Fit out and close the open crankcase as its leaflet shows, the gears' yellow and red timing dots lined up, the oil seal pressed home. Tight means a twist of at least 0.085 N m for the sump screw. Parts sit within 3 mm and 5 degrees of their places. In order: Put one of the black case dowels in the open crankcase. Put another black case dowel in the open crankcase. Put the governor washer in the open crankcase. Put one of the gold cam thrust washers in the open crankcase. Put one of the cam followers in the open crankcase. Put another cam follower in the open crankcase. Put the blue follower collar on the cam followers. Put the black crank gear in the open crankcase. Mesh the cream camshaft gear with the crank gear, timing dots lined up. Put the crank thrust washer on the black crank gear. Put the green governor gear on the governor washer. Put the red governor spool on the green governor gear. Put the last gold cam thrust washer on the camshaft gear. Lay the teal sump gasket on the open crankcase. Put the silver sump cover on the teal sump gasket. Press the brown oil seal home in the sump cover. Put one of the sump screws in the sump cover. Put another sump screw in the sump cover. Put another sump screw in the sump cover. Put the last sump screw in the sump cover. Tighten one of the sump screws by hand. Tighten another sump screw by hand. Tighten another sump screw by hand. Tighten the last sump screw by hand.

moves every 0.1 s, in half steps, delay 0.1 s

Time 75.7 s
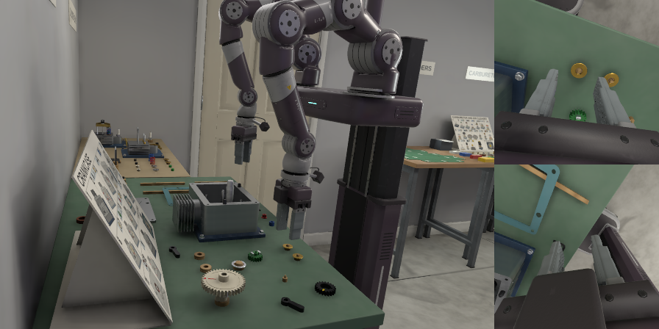C513 R499576583500600500551500586040e483451581 L532597477499600500545501411050e512473467

hold
L500498500
hold
hold
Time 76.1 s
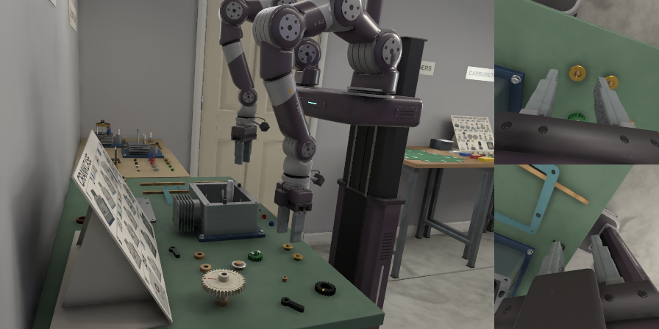C513 R499576583500600500551500586040e483451581 L532598477499600500545500411050e512474466

L503516500500500500490
L503534500
L502536501
L502528501
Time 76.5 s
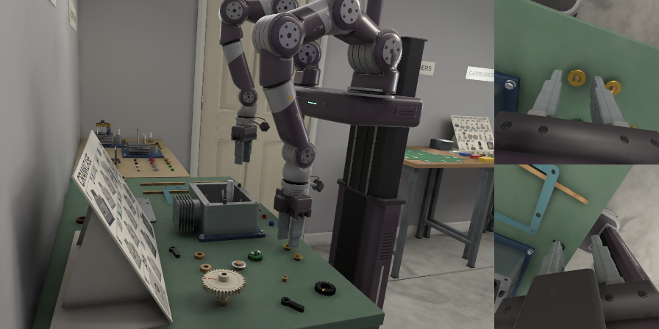C513 R499576583500600500551500586040e483451581 L532604477500600500545500411040e512480466

L503520500
L503512500
L502506501
hold
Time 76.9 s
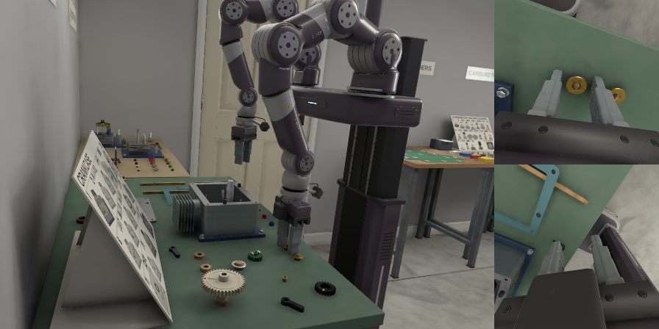C513 R499576583500600500551500586040e483451581 L532606477500600500545500411040e512483466

hold
L500500500
L500498500500500500479
hold
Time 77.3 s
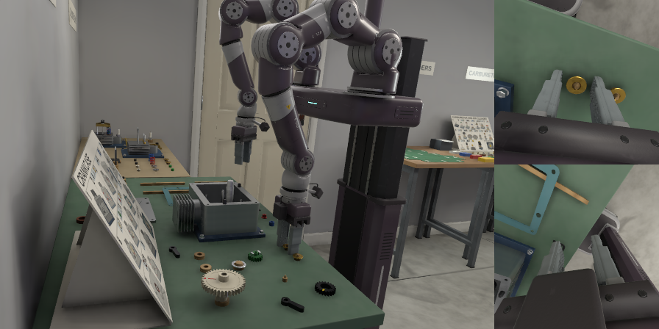C513 R499576583500600500551500586040e483451581 L532606477500600500545500411040e512483466

L502498501
hold
L502496501
L502480501
L502460501500498500500
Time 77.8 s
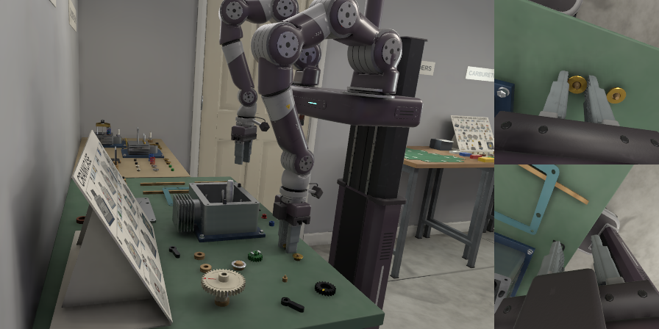C513 R499576583500600500551500586040e483451581 L532606477500600500545500411025e512481466

L496442509500496500500
L486432517500492500500
L471428531500486500500
L459426544500480500500
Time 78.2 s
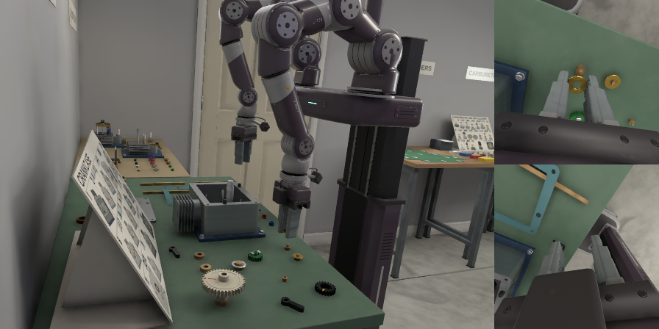C513 R499576583500600500551500586040e483451581 L530593480500600500550500413025e510466473

L453426553501478498500
L449428555503476500500
L444438558502474501500
L439452562502472501500
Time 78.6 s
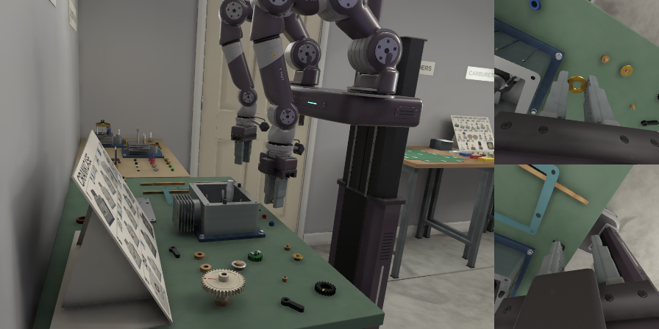C513 R499576583500600500551500586040e483451581 L520579489500600499562499421025e509452487

L433460568503468500500
L429464570503466500500
L430474568502468501500
L434488566500470500500
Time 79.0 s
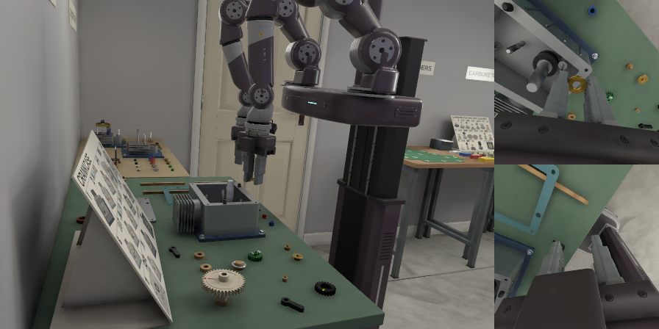C513 R499576583500600500551500586040e483451581 L504569505500600500580500440025e510442505

L440510561500472500500
L445528554500476503500
L456542545500480503500
L467548533502484501500
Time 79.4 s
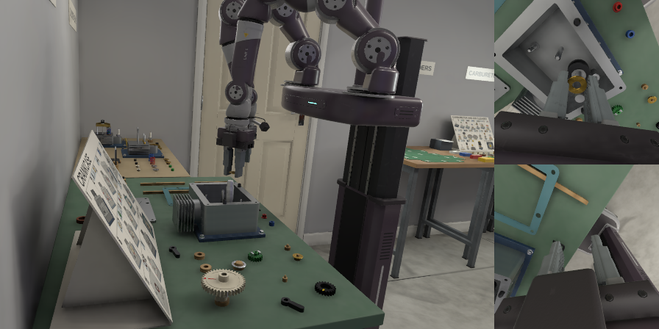C513 R499576583500600500551500586040e483451581 L492572516500600499589500455025e508446513

L482546519502490501500
L494540508
L500524500
L501506498
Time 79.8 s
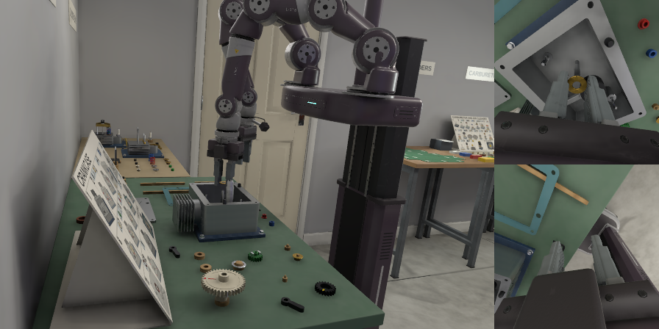C513 R499576583500600500551500586040e483451581 L487583521500600500593499462025e504457516

hold
hold
L504508498
L503518495
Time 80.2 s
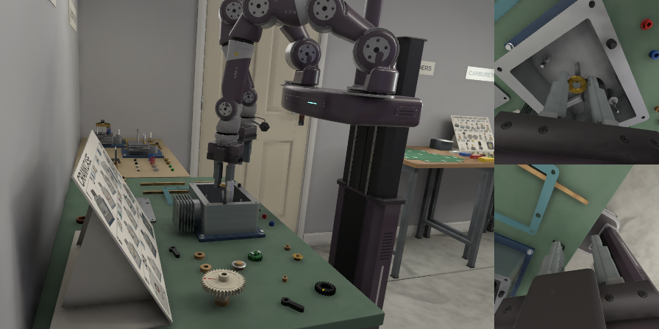C513 R499576583500600500551500586040e483451581 L487583521500600500593500462025e504457516

L502516497
L501508498
L503504500
L503504500
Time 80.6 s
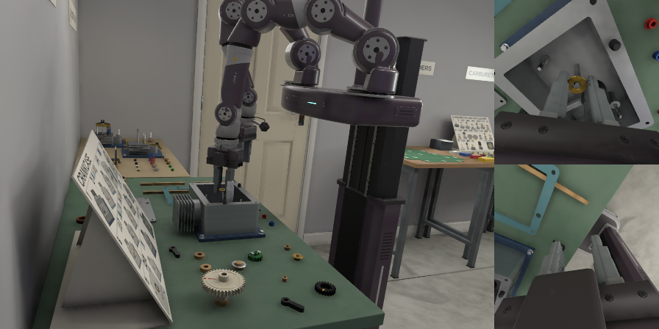C513 R499576583500600500551500586040e483451581 L487586520500600500593500462025e503460516

L503504500
L501504498
L501506498
L503506500
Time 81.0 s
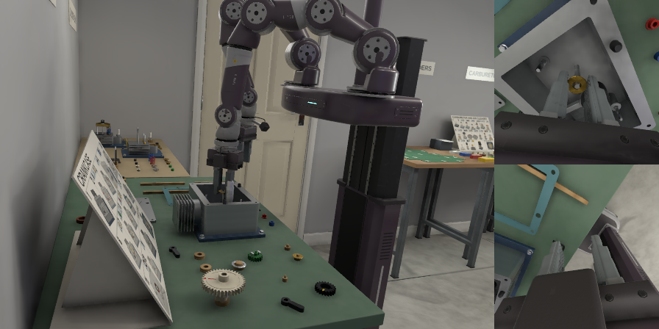C513 R499576583500600500551500586040e483451581 L487588520500600500593500462025e503462516

hold
hold
hold
L501518498
L501536498
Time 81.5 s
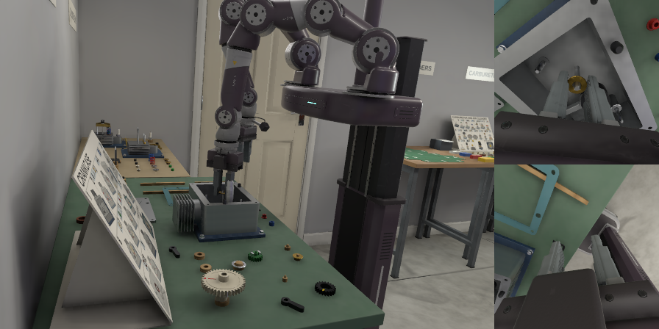C513 R499576583500600500551500586040e483451581 L487588521500600500593500462025e503462516

L500542500
L502538501
L502528501
L501514498
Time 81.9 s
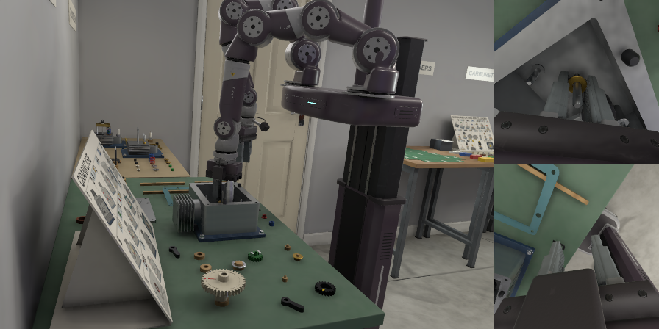C513 R499576583500600500551500586040e483451581 L487597521500600500593500462023e502471517

L501504498
hold
L501500498
hold
L501498498500500500510
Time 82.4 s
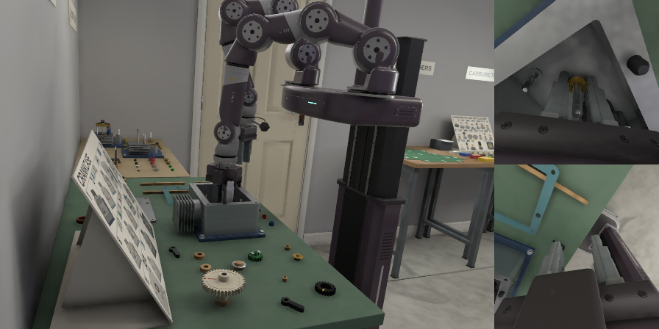C513 R499576583500600500551500586040e483451581 L487599521500600500592500462024e501473517

L501498498500500500509
hold
hold
L503496500
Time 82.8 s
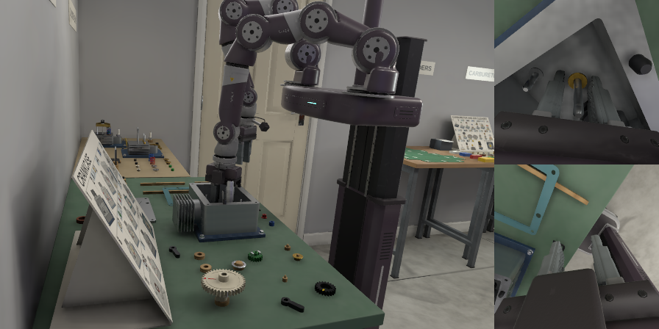C513 R499576583500600500551500586040e483451581 L487599520500600500593500462034e501473517

L503480500
L503458500
L503432500
L504412498500498500508
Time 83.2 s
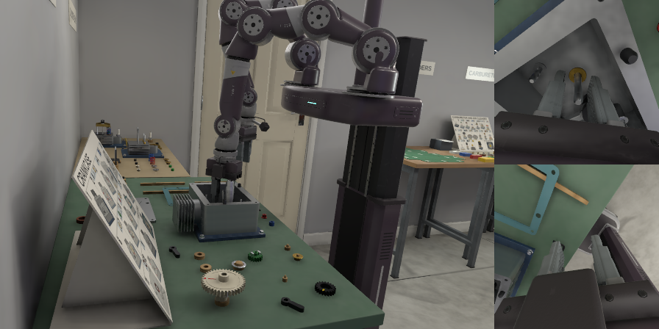C513 R499576583500600500551500586040e483451581 L487593521500600500593500462033e502468517

L502404494500496500500
L499406487500494500500
L496426475498492499500
L489450463500486497500
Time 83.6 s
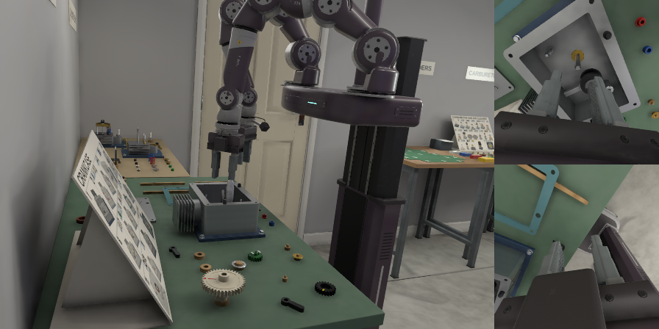C513 R499576583500600500551500586040e483451581 L487573519499600500594501465041e506450514

L481474447501478498500
L476492434500472500500
L474500423500468500500
L473504417500466500500
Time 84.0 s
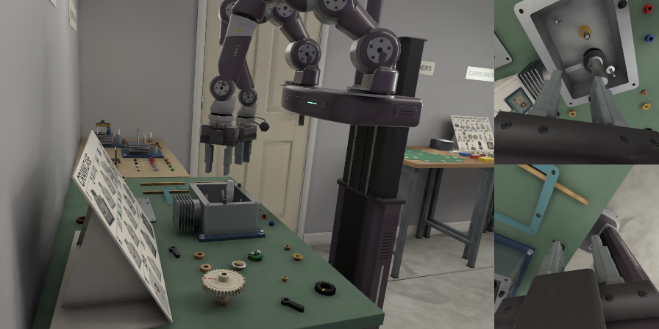C513 R499576583500600500551500586040e483451581 L482569507500600500598500482041e507445506

L471512416497464500500
L469520415497464500500
L469526415499464502500
L470528418499464502500
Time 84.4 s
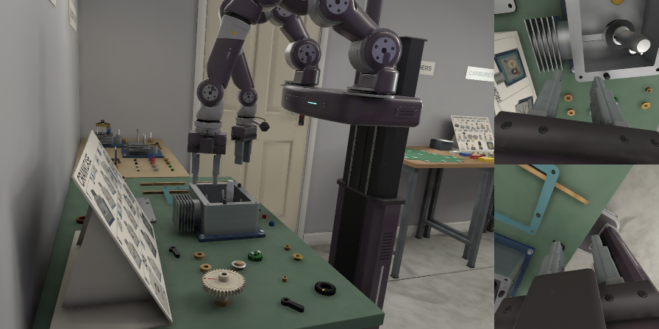C513 R499576583500600500551500586040e483451581 L475572489501600500600499509041e505450493

L472530422499466502500
L476536429499470502500
L476552434499472502500
L476568437497474500500
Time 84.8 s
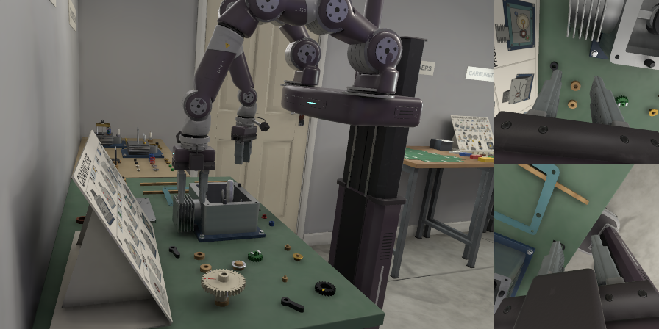C513 R499576583500600500551500586040e483451581 L469580473500600501595500533041e503459481

L480572442497476500500
L482568448499478502500
L488552465499484502500
L494538481499492502500
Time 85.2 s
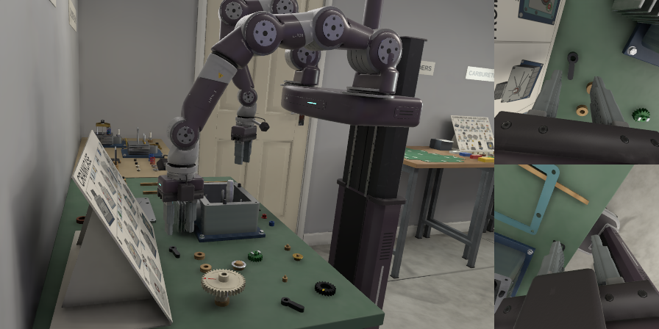C513 R499576583500600500551500586040e483451581 L464596460501600500587499549041e502480473

L497520493
hold
hold
L502498501499498502500
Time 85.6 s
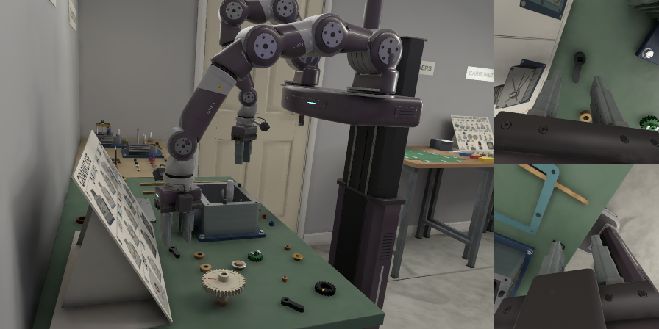C513 R499576583500600500551500586040e483451581 L464598459500600500587500550041e502484472

hold
hold
L502516501500500500484
L503534502
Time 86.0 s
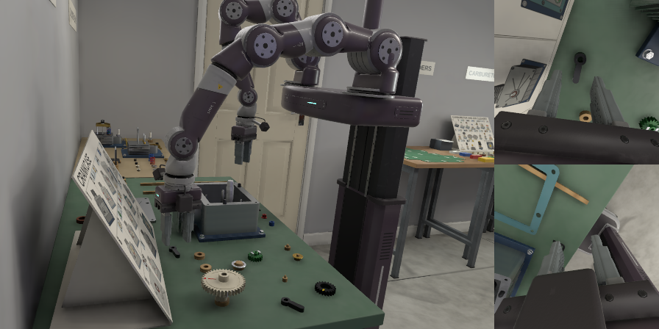C513 R499576583500600500551500586040e483451581 L464599459500600500586500551041e502483472

L503532502
L502520501
L500512500
L503510500
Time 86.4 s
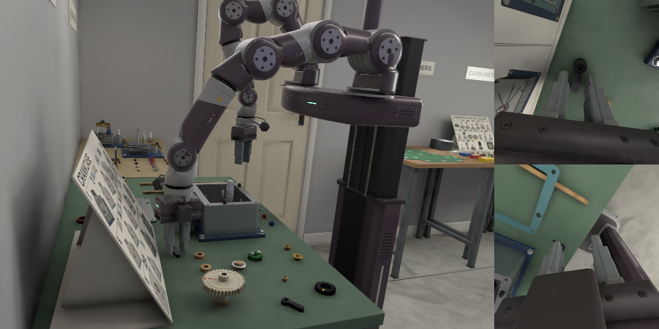C513 R499576583500600500551500586040e483451581 L464605459500600500586500551025e503490473

hold
hold
L502500501
hold
L502498501500500500476
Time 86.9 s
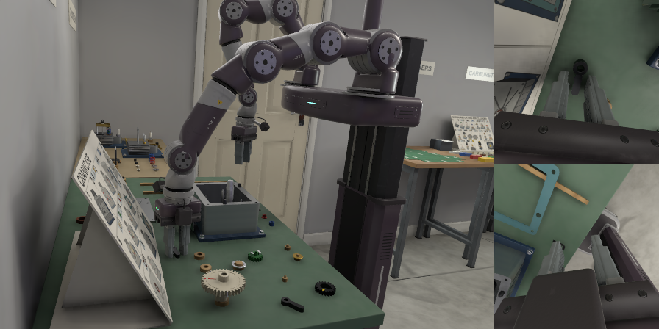C513 R499576583500600500551500586040e483451581 L464606459500600500586500551025e503492473

hold
hold
hold
L503494500
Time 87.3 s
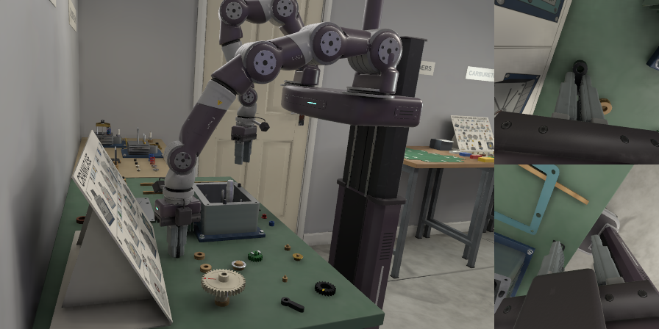C513 R499576583500600500551500586040e483451581 L464606459500600500586500551009e503492473

L503476500
L503456502
L505434513500498500500
L510424527501496498500
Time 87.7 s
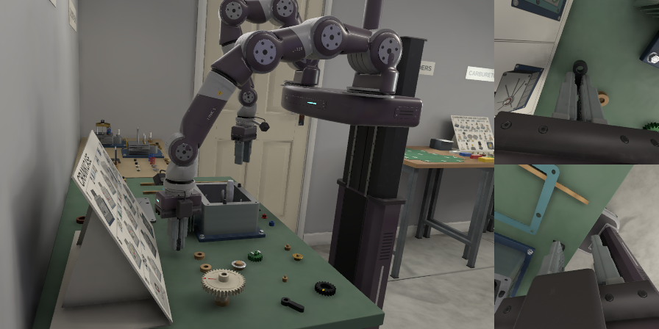C513 R499576583500600500551500586040e483451581 L464600460500600500586501551008e502487473

L514416546501494498500
L517416563501492498500
L518424569501490498500
L518436569501490498500
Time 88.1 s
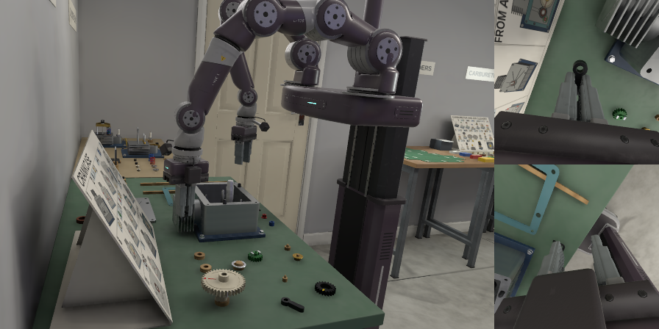C513 R499576583500600500551500586040e483451581 L467583470499600500583501555008e502467478

L521462578501490498500
L523484589501488498500
L526496599500488500500
L527498607502486501500
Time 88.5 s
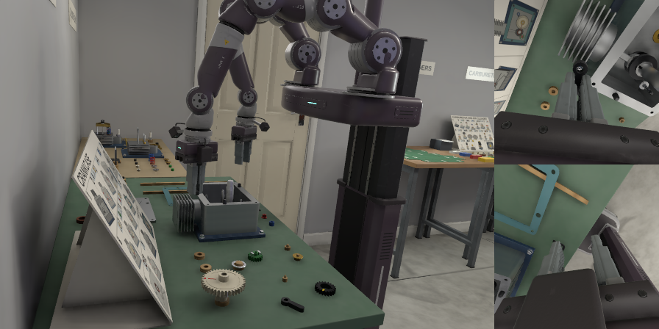C513 R499576583500600500551500586040e483451581 L471576488500600499578500562008e503456489

L529500611503486500500
L528498610503486500500
L527500600500486500500
L522502587500488500500
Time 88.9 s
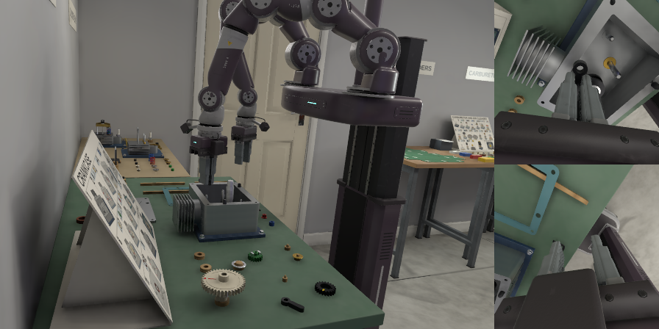C513 R499576583500600500551500586040e483451581 L476576511500600499571501570008e504454506

L515520559503492500500
L509538533503496500500
L504546512502498501500
L503544502
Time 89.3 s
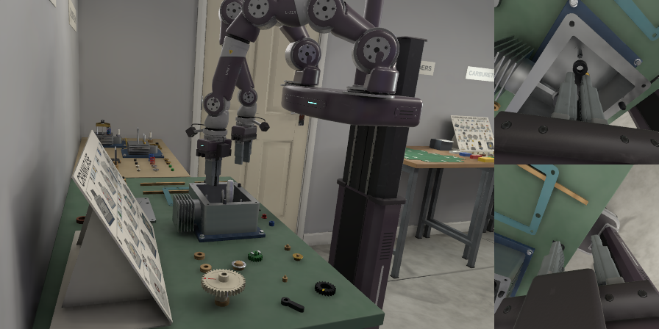C513 R499576583500600500551500586040e483451581 L479582522500600500568500574008e504458516

L503526500
hold
hold
hold
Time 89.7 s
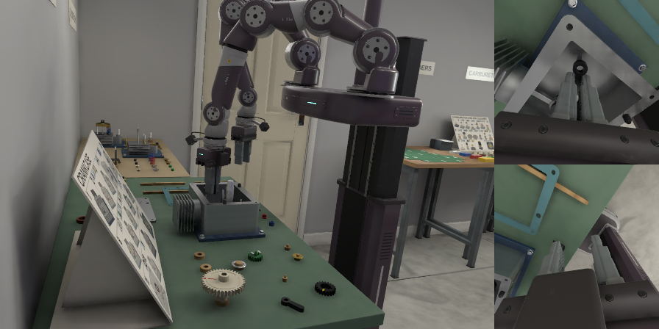C513 R499576583500600500551500586040e483451581 L479587523500600500568500574008e503463516

L501508498
L501516498
L501518498500502500500
L503516500
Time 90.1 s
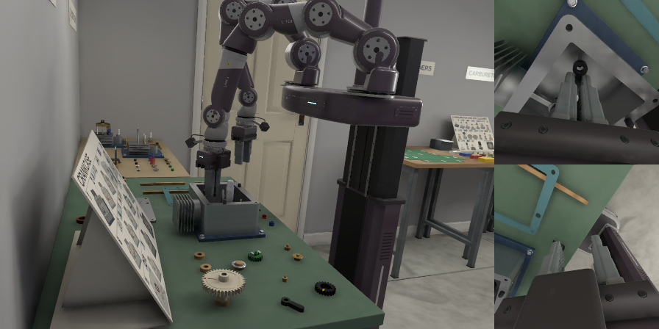C513 R499576583500600500551500586040e483451581 L479589523500600500568500574008e502465516

L503518500
L500524500
L500526500
L500524500
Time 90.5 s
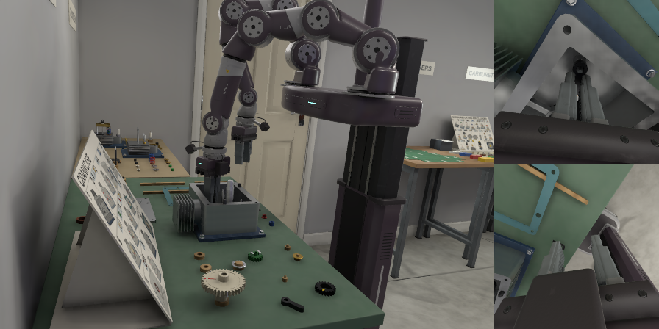C513 R499576583500600500551500586040e483451581 L479595522500600500568500573008e502471517

L502520501
L502514501
L500506500
hold
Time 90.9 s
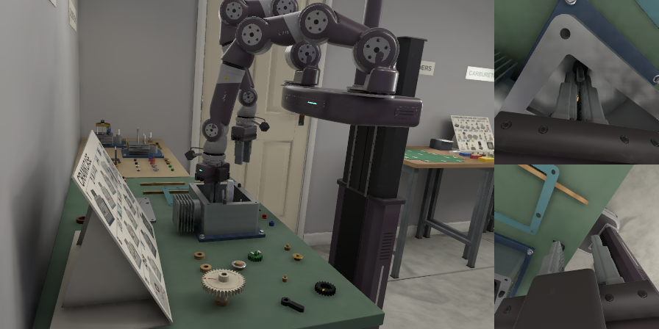C513 R499576583500600500551500586040e483451581 L479598522500600500568500573008e501475517

hold
L502498501500500500510
hold
hold
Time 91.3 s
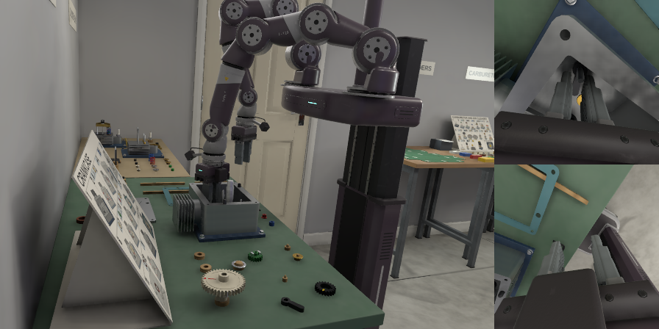C513 R499576583500600500551500586040e483451581 L479598523500600500568500573018e501475517

hold
L504486498
L504466498
L503440500
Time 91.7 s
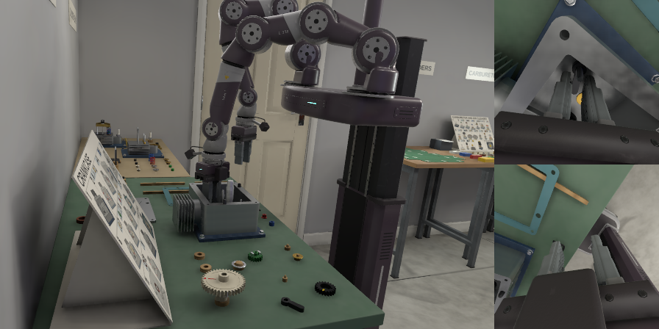C513 R499576583500600500551500586040e483451581 L479595523500600500568500573018e502471517

L503416500
L506408492500500500522
L511420481
L519434462500498500500
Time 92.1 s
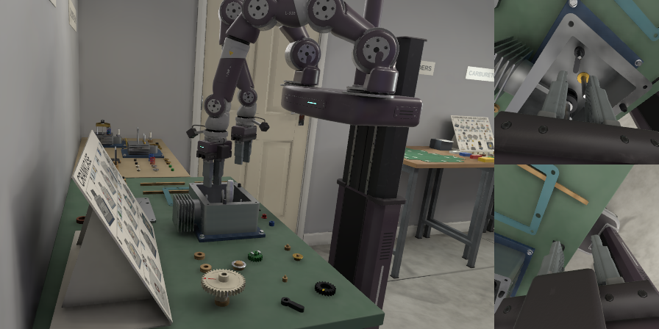C513 R499576583500600500551500586040e483451581 L480578521499600500568500573040e505455515

L528442439
L538458422500498497500
L545478409500496497500
L548496401
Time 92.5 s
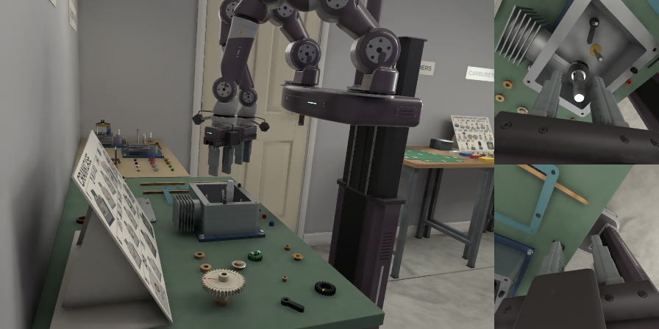C513 R499576583500600500551500586040e483451581 L485569508500600500567500574040e508446507

L548506397500498500500
L548516397500498500500
L547526399498496499500
L549532400
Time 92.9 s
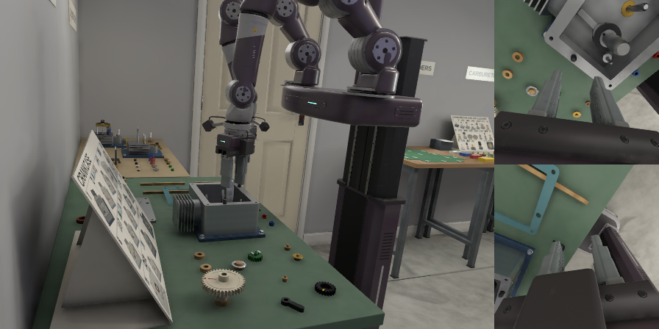C513 R499576583500600500551500586040e483451582 L496572484500600501565500576040e511446486

L547532399497498500500
L548534401500496500500
L546534400500496500500
L544532399
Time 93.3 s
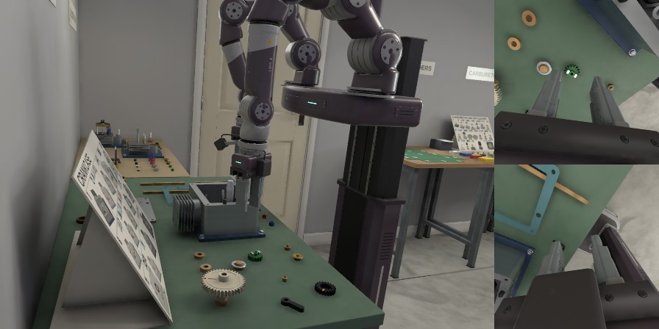C513 R499576583500600500551500586040e483451582 L505579466500600500563500577040e513450471

L544532399500498500500
Re499500502 L543532398e563540432
L543532398499496502500e568540438
Re498502496 L544530399499496502500
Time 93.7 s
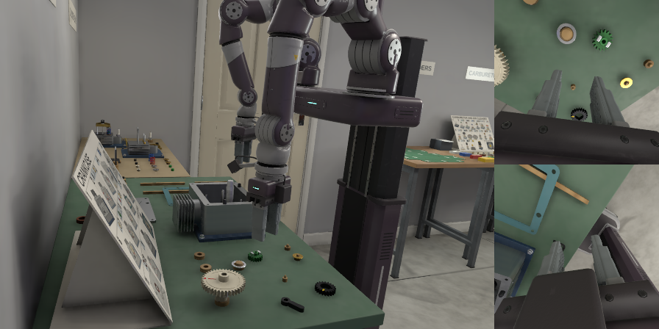C513 R499576583500600500551500586040e483451582 L515586444500600500562499578040e522458453

L548530401
L546532403498498499500
L546532407498496499500
L536528425
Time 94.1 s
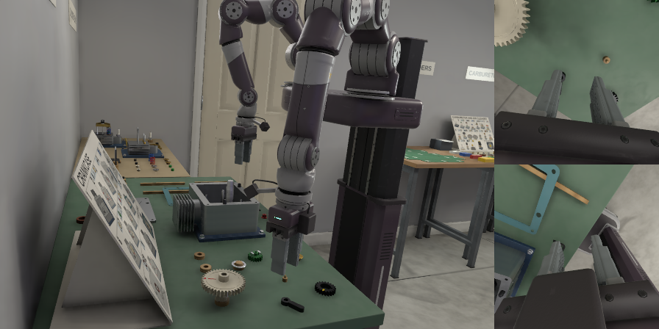C513 R499576583500600500551500586040e483451581 L524593423500600501561499580040e534467440

L525526451
L514518476
L506508492
hold
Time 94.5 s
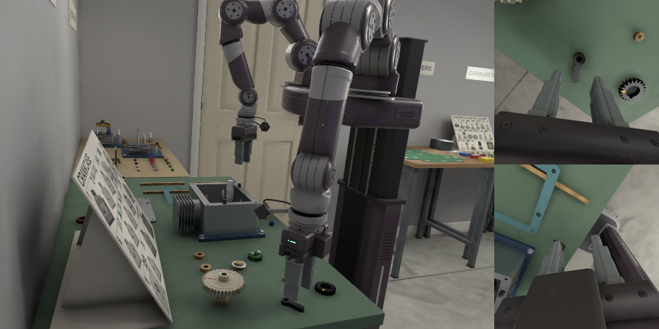C513 R499576583500600500551500586040e483451581 L529598414500600501560499580040e540474434

hold
hold
L502498501
L502500501500500500484
L502516501
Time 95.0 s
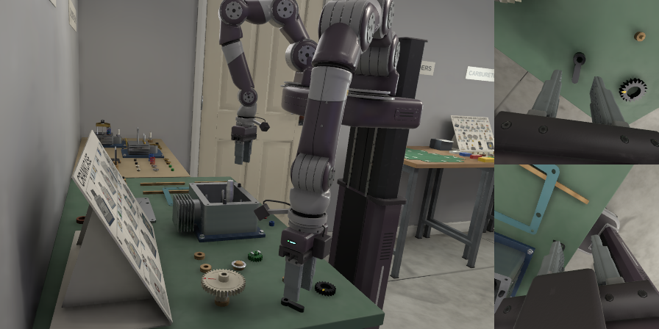C513 R499576583500600500551500586040e483451581 L528598414500600500560500580040e540475434

L502532501
L500530503499502502500
L500520500
L502512501
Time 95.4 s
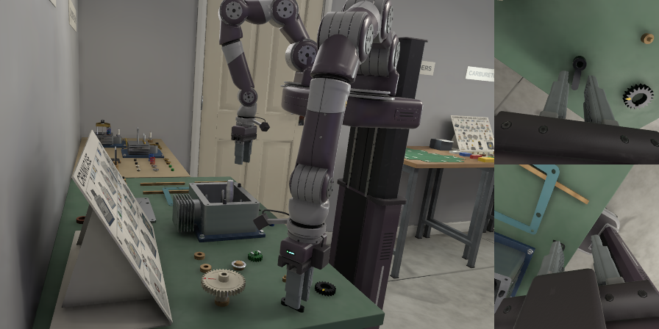C513 R499576583500600500551500586040e483451581 L528604414500600500561500580024e540481434

L500510503
hold
hold
hold
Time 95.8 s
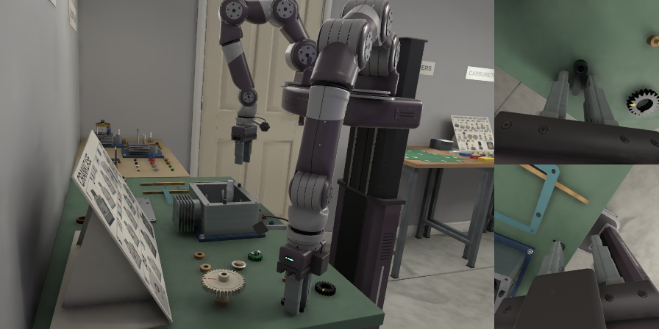C513 R499576583500600500551500586040e483451581 L528606414500600500561500580024e540482434

L503498502
hold
L502498504
L502498504
hold
